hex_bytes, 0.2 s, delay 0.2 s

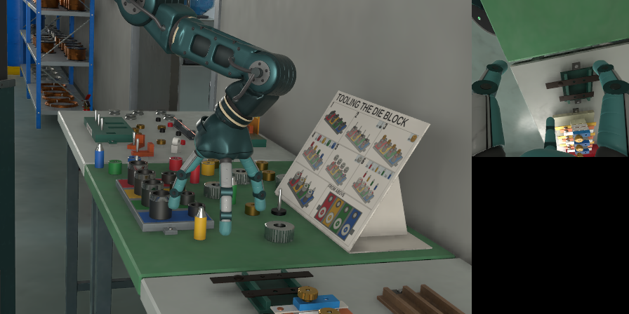R -3 373 1195, 0 100 0, 92 0 -39, 148, tips 0 -84 153, 73 42 153, -73 42 153. Base. Camera 1296, 1 23 97, 100 -6 0

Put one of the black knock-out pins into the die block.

8048027FF800800800000800800800800800800800800800801800959
